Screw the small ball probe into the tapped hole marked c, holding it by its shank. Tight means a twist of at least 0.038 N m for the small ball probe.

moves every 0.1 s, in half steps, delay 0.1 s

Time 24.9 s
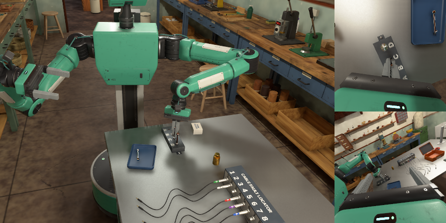C532 R417607460599517502499521402110e347661525 L512692512490597477408500538002e597619570

L504498499498608498500
L503498496498610498500
L503498496498612498500e489498480
L503498496498602498500
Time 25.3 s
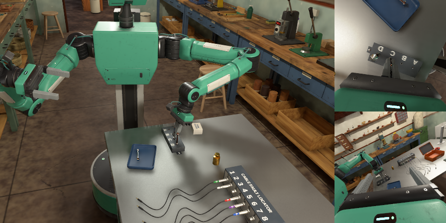C532 R417607460599517502499521402110e347660525 L513692512475597493471499596002e598618571

L500498498498582498500
L500498498498552498510
L502498500498524498508
L502498500
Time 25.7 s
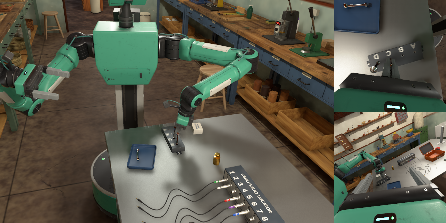C532 R417607460599517502499521402110e347660525 L513692511475597506520499598002e596619568

hold
L498498502500484500500
L499498504500458500500
L501498506500428500500e510496518
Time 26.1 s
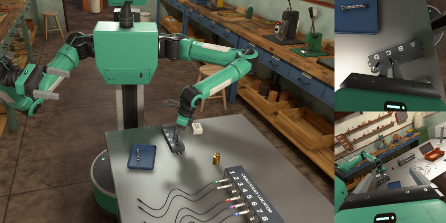C532 R417607460599516502499521402110e347660525 L513692511475597504515500599010e597619569

L501498506500404502500
L497498506498392502500
L497498506500388500500e503500505
L495498505500388500500
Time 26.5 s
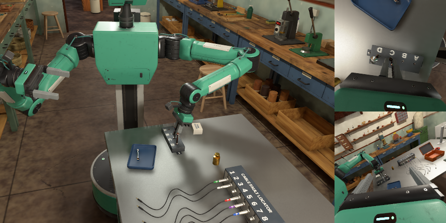C532 R417607460599517502499521402110e347660525 L513692512477597489458500591010e599618573

L495498503500388502500e487496478
L495498503500388502500
L495498503500384502500
L493500503500382500500e465508445
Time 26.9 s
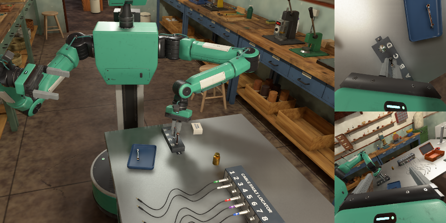C532 R417607460599517502499521402110e347660525 L513692512492597476405500533010e597618569

L494500501500382500500
L494498499500382500500e454506439
L496498499500382500500
L496498499500382500500
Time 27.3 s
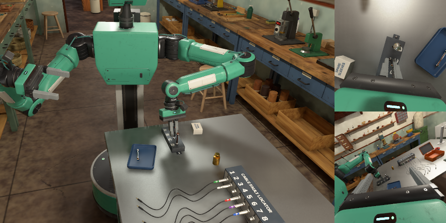C532 R417607460599517502499521402110e347660525 L512692512515597479419500442010e587620555

L496500499500382500500e462514456
L498500498498388500500
L500498498498404500500
L500498500500428500490e486510486
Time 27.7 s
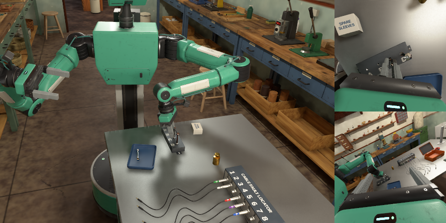C532 R417607460599516502499521402110e347660525 L511692511526596494478500402010e582622549

L500498502500462500500
L500498502
hold
hold
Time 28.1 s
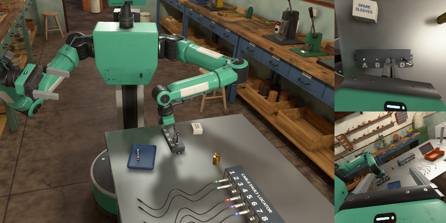C532 R417607460599516502499521402110e347660525 L511692511527596503511500401002e580623548

hold
L500498502500528500500
L499498504500560500500
L501498504498590500500e518486517
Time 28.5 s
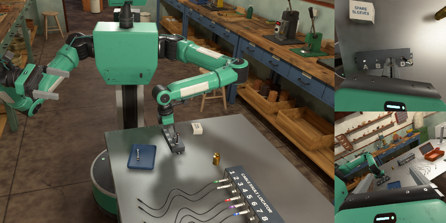C532 R417607460599516502499521402110e347660525 L511692511527596500498501400002e580623548

L501498506500608500500
L503498507500616500500
L503498505500618498500e537488542
L503498505500618498500
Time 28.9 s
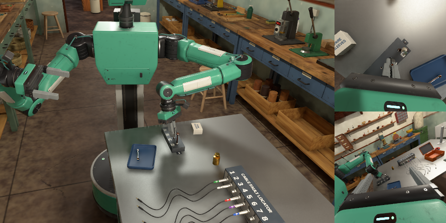C532 R417607460599516502499521402110e347660525 L511692512516597480421500438002e588620556

L506498503500618498500
L506498503500618498500e540494556
L506498501500618498500
L504498501500616498500e526494542
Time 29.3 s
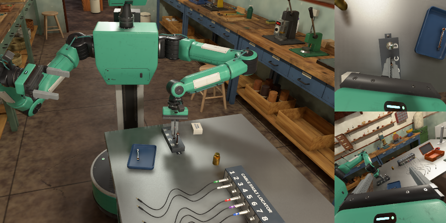C532 R417607460599517502499521402110e347660525 L512692513498597475400500508002e594619565

L504498499500610498500
L504498499498608498500e510494518
L504498499498608498500
L503498496498610498500
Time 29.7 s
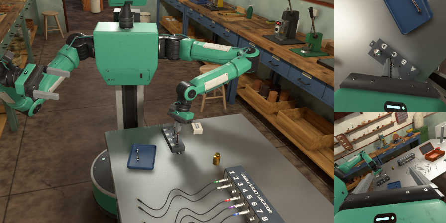C532 R417607460599517502499521402110e347660525 L513692512479597486445500583002e599618573

L503498496498610498500e489500480
L501498496498600498500
L500498498498580498500
L500498498498554498510
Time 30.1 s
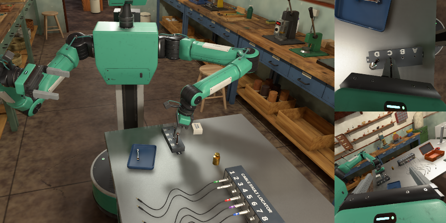C532 R417607460599517502499521402110e347660525 L513692511474597502505499600002e598618570

L500498500498524500508
hold
L499498504500500500500
L500498502500486498500
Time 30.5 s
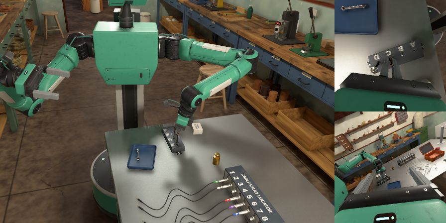C532 R417607460599517502499521402110e347660525 L513692511475597506522500598009e596619568

L500498502500458500500e505492509
L499498504500428500500
L499498506500404500500
L499500508500394500500
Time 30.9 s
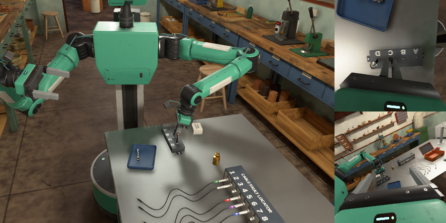C532 R417607460599516502499521402110e347660525 L513692511475597497486500599009e598618570

L497498506498390502500
L497498506498388502500e495498493
L495498505500386502500
L493498503500386502500
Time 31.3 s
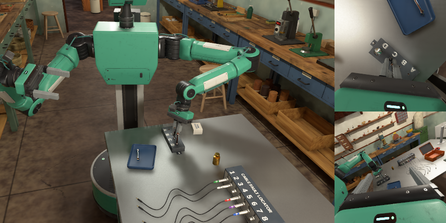C532 R417607460599517502499521402110e347660525 L513692512485597479420501559009e599618572

L493500503500384500500e473502452
L494498501500384500500
L496498501500382500500e456504439
L496500501500382502500
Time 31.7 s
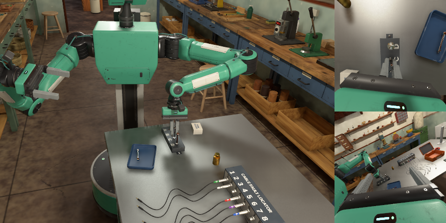C532 R417607460599516502499521402110e347660525 L512692512505597475402501481009e594618564

L496498499500382502500e453508445
L496498499500382500500
L496498497500382500500
L498500498500386500500e469514465
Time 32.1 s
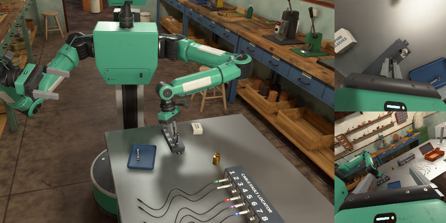C532 R417607460599516502499521402110e347660525 L511692512524597490459500409009e583621551

L500498498500404500500
L500498500498430500490
L500498502498464500500
L500498502500488500500
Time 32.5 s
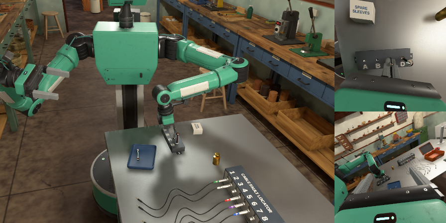C532 R417607460599516502499521402110e347660525 L511692511527596502509500400002e581623548

hold
hold
hold
L500498502498528500500
L499498504498560500500
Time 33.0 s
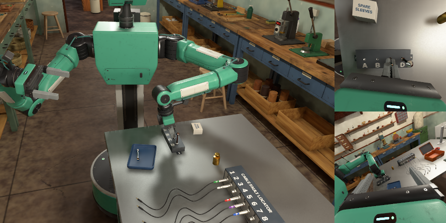C532 R417607460599516502499521402110e347660525 L511692511526596503511501401002e580623548

L501498504500590500500e518490517
L501498506500608500500
L503500507500616500500e535486537
L503498505500618498500
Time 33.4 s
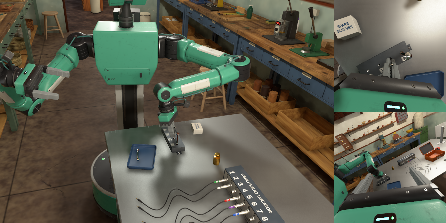C532 R417607460599516502499521402110e347660525 L511692512522597486445500417002e586620554

L505498505500618498500e538488548
L506498503500620498500
L506498503500620498500
L506498501500618498500e535494551
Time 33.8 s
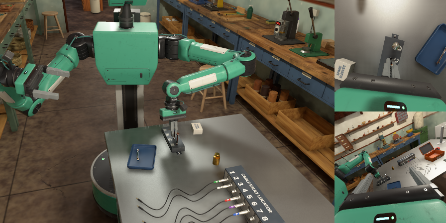C532 R417607460599516502499521402110e347660525 L512692513503597475401500488002e594619565

L504498501500612498500
L504498499498610498500
L504498499498608498500e511496520
L504498499498608498500
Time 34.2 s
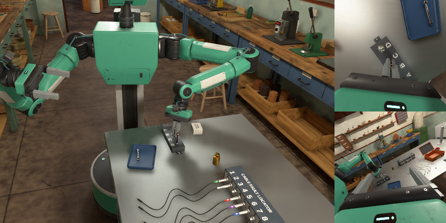C532 R417607460599517502499521402110e347660525 L513692512484597480423500563002e599618572

L503498496498610498500
L503498496498610498500e489498480
L503498496498602498500
L501498496498580498500
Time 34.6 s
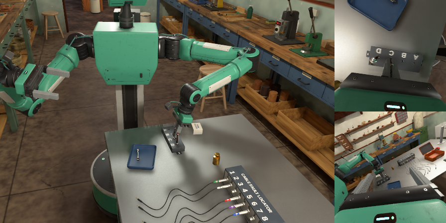C532 R417607460599517502499521402110e347660525 L513692512474597496481499598002e598618571

L500498498498554498510
L500498500498524498508
L502498500
hold
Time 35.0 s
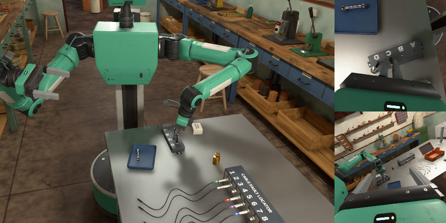C532 R417607460599517502499521402110e347660525 L513692511475597506522500598010e596618568

L500498502500486500500
L499498504500458500500
L499498506500428500500e513494520
L499498506498406502500
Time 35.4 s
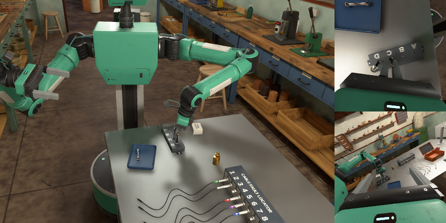C532 R417607460599516502499521402110e347660525 L513692511475597501502500600010e598618570

L497498506498394502500
L497500506500388502500e501500504
L497500506500386500500
L495498505500388500500
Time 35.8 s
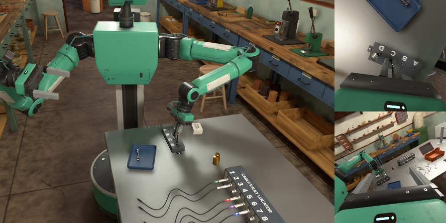C532 R417607460599517502499521402110e347660525 L513692512480597485441500580010e599617573

L493496503500388502500e479502465
L495500503500386502500
L495500503500382502500e465502447
L494500501500382500500
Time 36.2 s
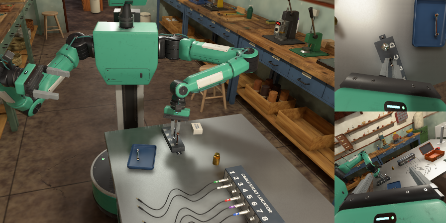C532 R417607460599517502499521402110e347660525 L512692513500597474400500502010e594618564

L494498499500382500500
L496498499500382500500e454508443
L496498499500382502500
L496498497500382500500
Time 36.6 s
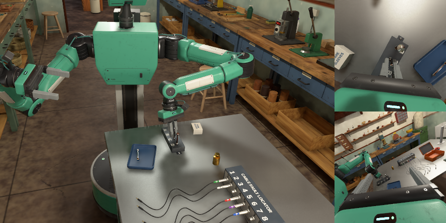C532 R417607460599517502499521402110e347660525 L511692512519597483432500426010e585620553

L498500500500386500500e469514465
L500498498500404500500
L500498500498428500490
L500498502500462500500
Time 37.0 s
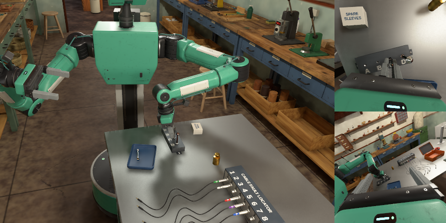C532 R417607460599516502499521402110e347660525 L511692511526596500500500400010e580622548

L500498502
hold
hold
hold
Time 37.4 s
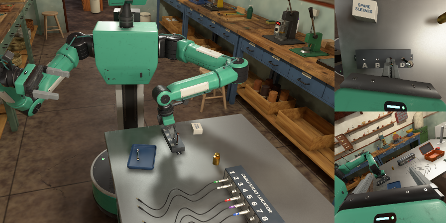C532 R417607460599516502499521402110e347660525 L511692511526596503511501401002e580623548

L500498502498528500500
L499498504498560500500
L501498504500590500500e516488516
L501498506500608500500
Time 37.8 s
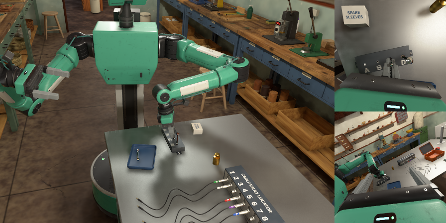C532 R417607460599516502499521402110e347660525 L511692512525597493473500404002e582621550

L503498505500616500500e531484535
L503498505500618498500
L505498505500618498500
L506498503500618498500e543494555
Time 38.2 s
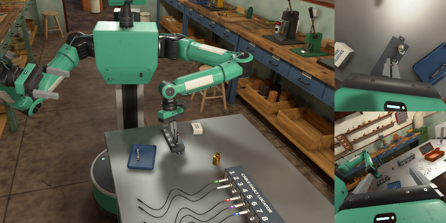C532 R417607460599516502499521402110e347660525 L512692512512597477410500456002e590619559

L506498503500620498500
L506498501498618498500e533492551
L504498501498614498500
L504498499500610498500
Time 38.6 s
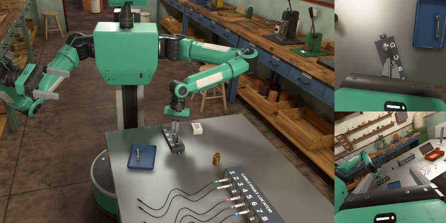C532 R417607460599517502499521402110e347661525 L513692512490597476408500538002e597618570

L504498499500608498500e510494518
L504498499498608498500
L503498496498610498500
L503498496498610498500
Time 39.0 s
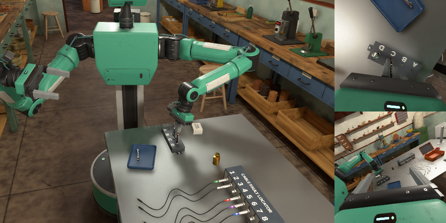C532 R417607460599517502499521402110e347661525 L513693512476597491462499592002e599617572

L501498496498600498500e484498471
L501498496498580498500
L500498498498554498510
L500498500498524500508
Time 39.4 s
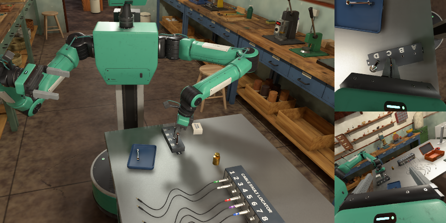C532 R417607460599516502499521402110e347660525 L513692511475597506520499598011e596618568

L500498502498506500500
hold
L500498502500484498500
L499498504500458500500
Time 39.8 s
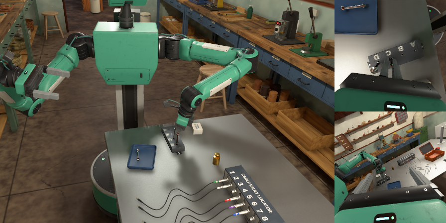C532 R417607460599517502499521402110e347660525 L513692511475597505521500598010e596618568

L499498504500428500500
L501498506500406500500e511496520
L499498506500394502500
L497498506498392502500
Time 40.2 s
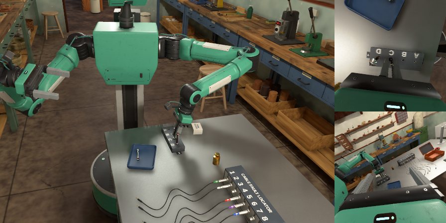C532 R417607460599517502499521402110e347661525 L513692512477597490458500591010e599617572

L497500506500392500500
L495500505500390500500e491518480
L495500503500386502500
L493498503500384502500
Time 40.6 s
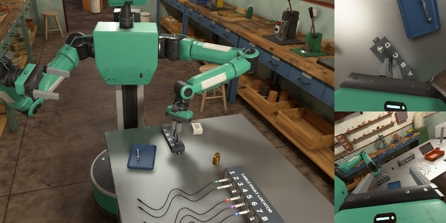C532 R417607460599517502499521402110e347660525 L513693512489597477410501544010e598619571

L493498503500384500500e465510445
L494498501500382500500
L494498499500380500500e458506439
L496500499500382500500
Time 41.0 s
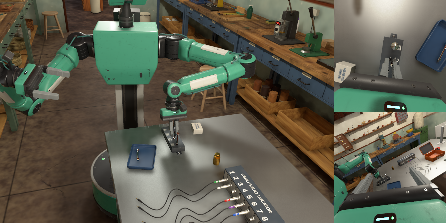C532 R417607460599516502499521402110e347660525 L512692512510597476407500462010e592622562

L496498499498382500500e457498447
L498498500498382500500
L498498498500386500500e465502463
L498500498500402502500
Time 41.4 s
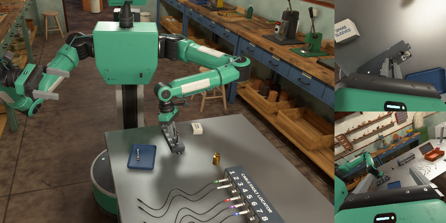C532 R417607460599516502499521402110e347661525 L511693512526596494476500403010e582623550

L500498498500426500490
L500498502500460500500
L500498502500486500500
hold
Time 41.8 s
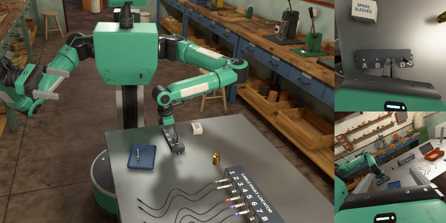C532 R417607460599516502499521402110e347661525 L511693511526596503511501401002e580624548

hold
hold
L500498502498530500500
L501498504498560500500
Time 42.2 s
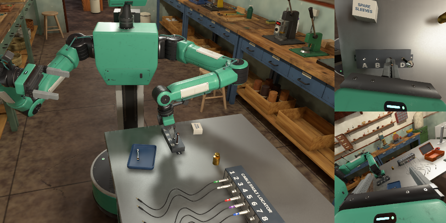C532 R417607460599516502499521402110e347661525 L511692511526596502504501400001e581624548

L501498504498590500500e518484515
L503498507498608500500
L503498505498618498500
L503498505498618498500e540492544
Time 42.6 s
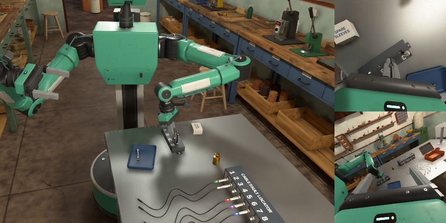C532 R417607460599516502499521402110e347660525 L511693512522597486445500417002e584621551

L505498505500618498500
L506498503500618498500e543492555
L506498503500620498500
L506498501500618498500e535490551
